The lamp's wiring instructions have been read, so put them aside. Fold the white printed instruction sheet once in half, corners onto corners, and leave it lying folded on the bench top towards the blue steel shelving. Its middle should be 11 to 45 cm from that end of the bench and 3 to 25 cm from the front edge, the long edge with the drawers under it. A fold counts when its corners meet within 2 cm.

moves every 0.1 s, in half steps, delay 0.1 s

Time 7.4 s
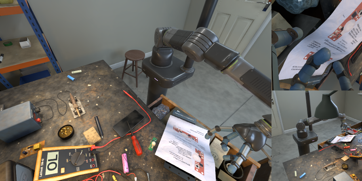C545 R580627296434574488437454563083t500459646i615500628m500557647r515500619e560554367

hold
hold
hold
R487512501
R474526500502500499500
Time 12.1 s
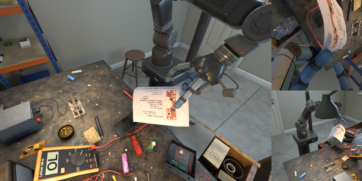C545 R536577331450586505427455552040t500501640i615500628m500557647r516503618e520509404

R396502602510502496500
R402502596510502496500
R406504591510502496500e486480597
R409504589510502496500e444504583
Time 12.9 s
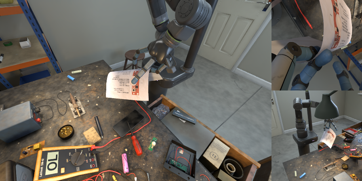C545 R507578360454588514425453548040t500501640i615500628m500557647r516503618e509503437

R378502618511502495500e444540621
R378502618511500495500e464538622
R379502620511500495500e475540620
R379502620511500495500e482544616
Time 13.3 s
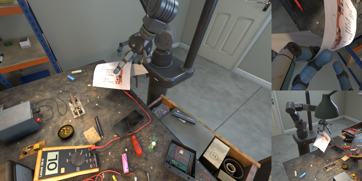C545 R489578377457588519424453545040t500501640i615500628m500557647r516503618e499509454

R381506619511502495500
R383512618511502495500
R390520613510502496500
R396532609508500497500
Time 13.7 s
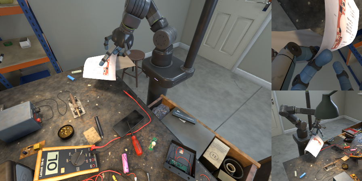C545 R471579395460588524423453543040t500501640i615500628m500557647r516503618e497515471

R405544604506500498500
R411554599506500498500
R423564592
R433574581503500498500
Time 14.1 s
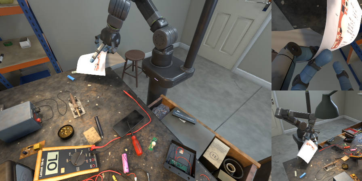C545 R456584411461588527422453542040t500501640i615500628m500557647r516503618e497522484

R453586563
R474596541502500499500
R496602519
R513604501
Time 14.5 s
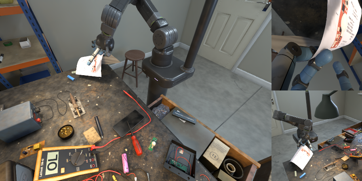C545 R447596422462588529422453541040t500501640i615500628m500557647r516503618e498527490

R525602491e467520485
R534598486e464520480
R539592482e462520477
R542584480e463518472
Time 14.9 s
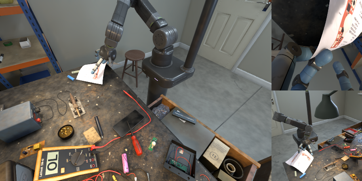C545 R450613421462588529422453541040t500501640i615500628m500557647r516503618e492531488

R544574479e465516470
R541560479e467514471
R532542484
hold
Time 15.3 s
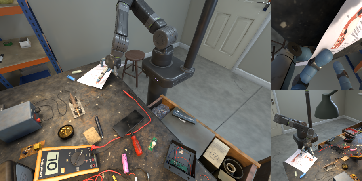C545 R456623419462588529422453541040t500501640i615500628m500557647r516503618e488533484

R510512496
hold
hold
hold
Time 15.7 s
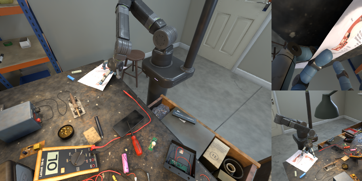C545 R458626417462588529422453541040t500501640i615500628m500557647r516503618e486533482

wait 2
R500498500500498500500
R500498504503488498500
R500496507507480496500
R501498509507480496500
hold
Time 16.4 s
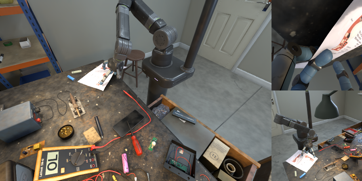C545 R458626418461588528420453537040t500501640i615500628m500557647r516503618e487533483

hold
hold
hold
Rt500487507m500490500
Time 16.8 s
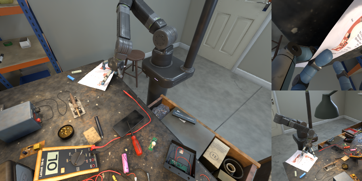C545 R459626418461588528417453532040t500501640i615500628m500557647r516503618e488533484

Rt500487503m500486500
Rt500487503m500487500
Rt500487501m500491500
Rt500484503m500495500
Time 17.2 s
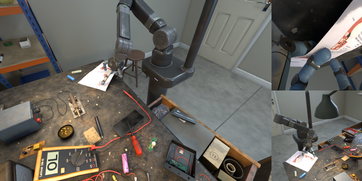C545 R459626418461588528417453532041t500487644i615500628m500544647r516500619e488533484

Rt500486503
hold
hold
hold
R516488492
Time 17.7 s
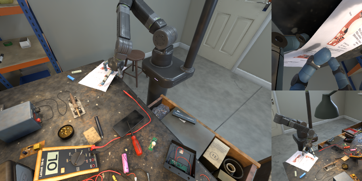C545 R459626418461588528417453532053t500473647i615500628m500542647r516500619e488533484

R532474484503500501500
R547458477502502499500e501484483
R549446476499506498500e505486490
R529432486483520496500
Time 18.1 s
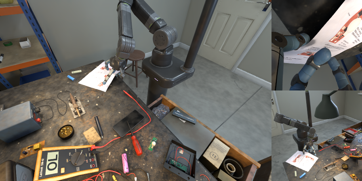C545 R463622416461588529418453532053t500473647i615500628m500542647r516500619e488531483

R504422502469534496500
R482424523456548497500
R473438539448554497500
R475460554447558498500
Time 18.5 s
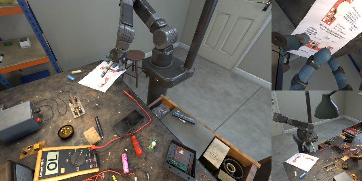C545 R464612416467592521424461551053t500473647i615500628m500542647r516500619e493531489

R480480565447558496500e591572617
R484496572447560496500e601582614
R486508578447560496500
R487512580447560496500
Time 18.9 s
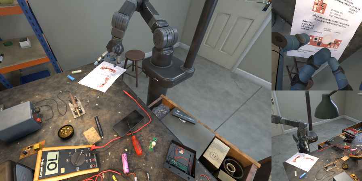C545 R461608425472596504443480580053t500473647i615500628m500542647r516500619e506540507

R488516581447560496500
R491516582447558496500
R492516581447560496500
R492516581447560496500
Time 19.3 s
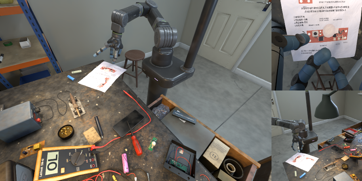C545 R460611436473595486470506595053t500473647i615500628m500542647r516500619e524554520

R491518579447560496500
R491528579449560495500e627600514
R491542575450558496500
R492562565455552496500
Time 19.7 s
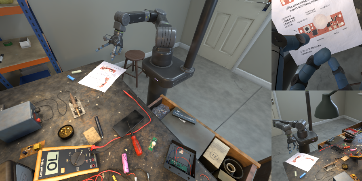C545 R458614449468589468505535593053t500473647i615500628m500542647r516500619e549572526

R493576552462544496500
R495578537472532497500
R499568524480524498500
R500548514488514500500
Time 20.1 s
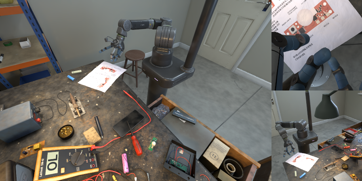C545 R457625456462583459523551583053t500473647i615500628m500542647r516500619e561583524

hold
hold
hold
hold
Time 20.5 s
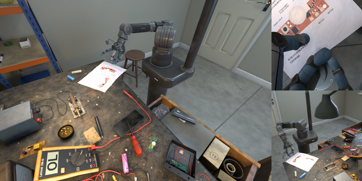C545 R457628457461582458526553581053t500473647i615500628m500542647r516500619e563586523

hold
Rt500483501
Rt500475503
Rt500475503
Rt500478501
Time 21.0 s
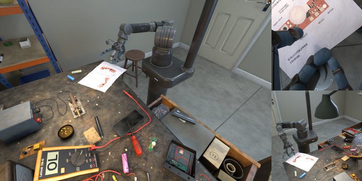C545 R457628457461582459526553581071t500455649i615500628m500542647r516500619e563585523

Rt500482500
Rt500485499
Rt500489500
Rt500491500
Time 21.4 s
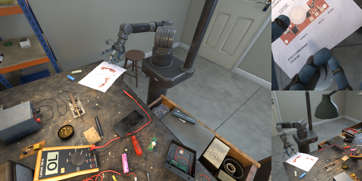C545 R457628457461582459526553581094t500431649i615500628m500542647r516500619e563585523

Rt500492500
Rt500492499
Rt500491498
Rt500491498
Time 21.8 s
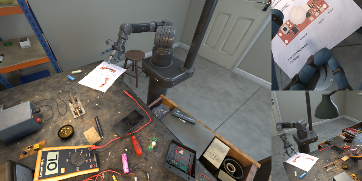C545 R457628457461582459526553581103t500422649i615500628m500542647r516500619e563585523

Rt500492498
Rt500493498
R500502500
R498514497500500496500t500497499e489506502
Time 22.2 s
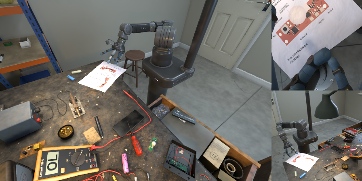C545 R457628457461582459526553581113t500412646i615500628m500542647r516500619e563585523

R498528494502500492500e479506504
R496540490501500490500
R497542488501500490500
R495538484500500493500
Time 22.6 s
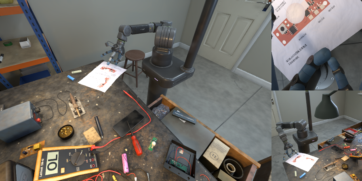C545 R457632456464583459527552581115t500410646i615500628m500542647r516500619e561586524

R494532483501498494500
R494528483
R492522484
R495516489
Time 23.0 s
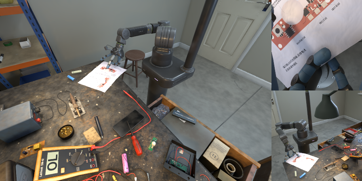C545 R456637453466585459528551581115t500410646i615500628m500542647r516500619e557587524

hold
hold
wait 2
Rm500493502
hold
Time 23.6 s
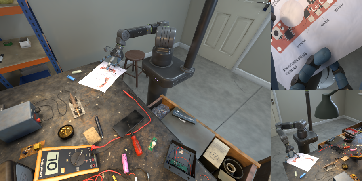C545 R455639452466585459528551581115t500410646i615500628m500542647r516500619e555587525

Rm500488499
Rm500486497
Rm500486496
Rm500488497
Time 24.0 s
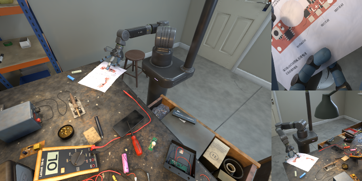C545 R455639452466585459528551581104t500410646i615500628m500531647r516500619e555587525

Rm500489497
Rm500489497
Rm500489497
Rm500489496
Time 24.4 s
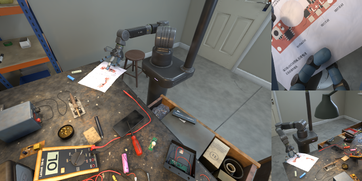C545 R455639452466585459528551581091t500410646i615500628m500517644r516500619e555587525

Rm500490496
Rm500490495
Rm500490495
Rm500490495
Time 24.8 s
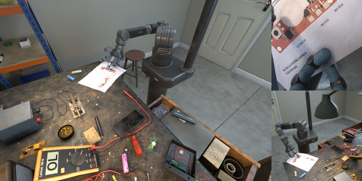C545 R455639452466585459528551581079t500410646i615500628m500505639r516500619e555587525

Rm500491496
hold
hold
R498478497499500498500
R496452493498502494500e479482504
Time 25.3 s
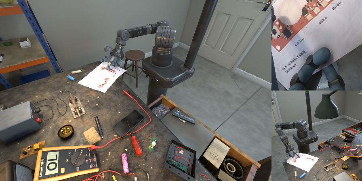C545 R455639452466585459528551581071t500410646i615500628m500497637r516499619e555587525

R493416485498502489500e459466507
R490388478499502487500e442452509
R487370465499500484500e424438508
R484362456499500484500
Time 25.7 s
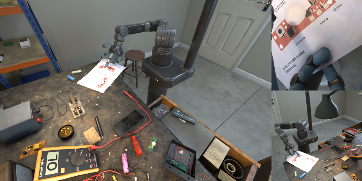C545 R455629451469586459531550581071t500410646i615500628m500497637r516498619e551583525

R482358445498500485500
R480358442499500487500
R482356445498500489500
R485354455501500490500
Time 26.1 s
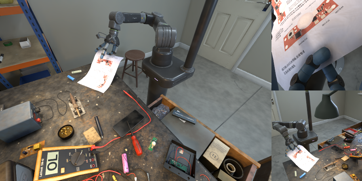C545 R452609444476588458535548581071t500410646i615500628m500497637r516498619e538572526

R492354472502500492500
R499356487503498493500
R502374496504498495500
R502394499e474450481
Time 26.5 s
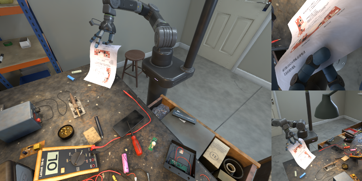C545 R451585439481589460538545581071t500410646i615500628m500497637r516498619e527556522

R497420492503500498500e474460481
R491444482
R486474471
R481502460
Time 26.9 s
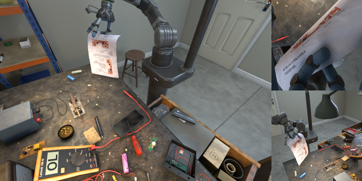C545 R450572437482590461538543582071t500410646i615500628m500497637r516498619e523551519

R476522447498500501500
R471532436497500502500
R466538429
R464542421497500502500
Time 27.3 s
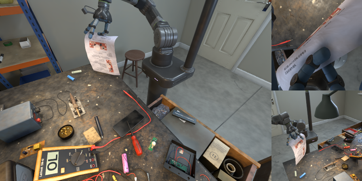C545 R447574431482590461538543582071t500410646i615500628m500497637r516498619e519550517

R461548416497500502500
R460556412494500502500
R460570414
R463582419495500503500
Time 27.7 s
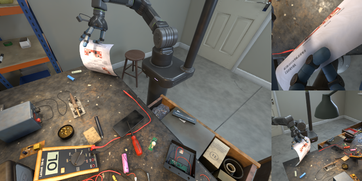C545 R442581419481589459537545581071t500410646i615500628m500497637r516498619e510548513

R469598432495500503500
R477608448
R487618468497500502500
R495622484
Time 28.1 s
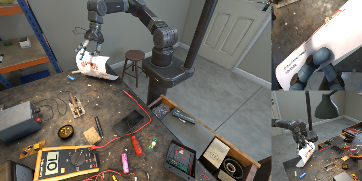C545 R436594408480588457537547580071t500410646i615500628m500497637r516498619e502550509

R500620500500500500500e494540509
R506610510502500499500e496536509
R507592515503500498500e498530508
R510572515506500498500e499518506
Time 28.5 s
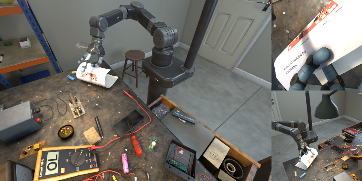C545 R436612406480588457537548580071t500410646i615500628m500497637r516498619e499556509

R505546511
R504526507
hold
hold
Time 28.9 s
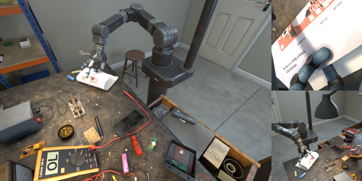C545 R437621408481589459537546581071t500410646i615500628m500497637r516498619e499558510

hold
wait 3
R507506515503500498500
R515512531505500497500
R522520545508500495500
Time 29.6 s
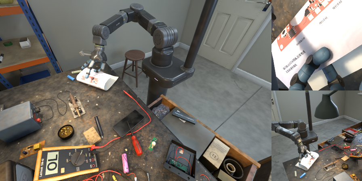C545 R437622409481589459537545581071t500410646i615500628m500497637r516498619e500558510

R524522553510500496500
R526526555513500494500
R526528552515500493500
R521532544520500490500
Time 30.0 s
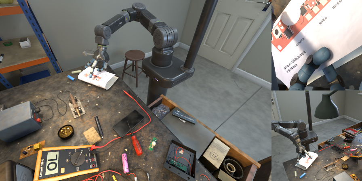C545 R441625417483592464538540583071t500410646i615500628m500497637r516498619e505557513

R516534532524500489500
R510536522527500487500
R507534515529500486500
R504524510522500490500
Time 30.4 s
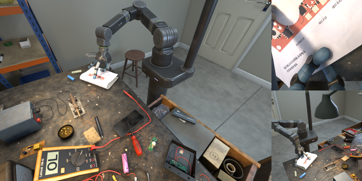C545 R443630422488596473540529587071t500410646i615500628m500497637r516498619e504554512

hold
R501496502e493496493
R500480500e500498500
R500466500
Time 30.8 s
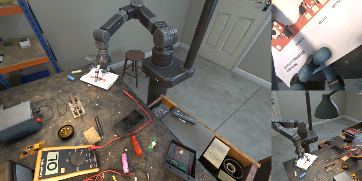C545 R444633423492598483541519589071t500410646i615500628m500497637r516498619e500551508

R500458500
R500466500
R500478500
hold
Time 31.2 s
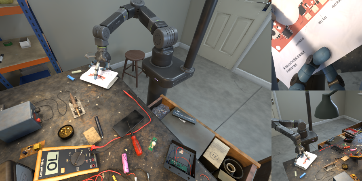C545 R444627423492598483541519589071t500410646i615500628m500497637r516498619e501550508

hold
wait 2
Rm500503504
Rm500511506
Rm500508502
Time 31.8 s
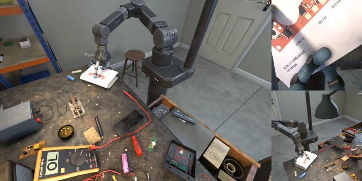C545 R444626423492598483541519589071t500410646i615500628m500498637r516499619e501550508

Rm500514507
Rm500515507
Rm500515507
Rm500515506
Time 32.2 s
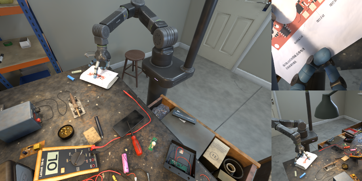C545 R444626423492598483541519589085t500410646i615500628m500511645r516500619e501550508

Rm500516505
Rm500516504
Rm500516503
Rm500517502
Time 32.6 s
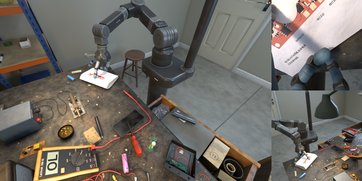C545 R444626423492598483541519589106t500410646i615500628m500532652r516500619e501550508

Rm500517502
Rm500517501
Rm500517500
R500496500500498500500m500517499
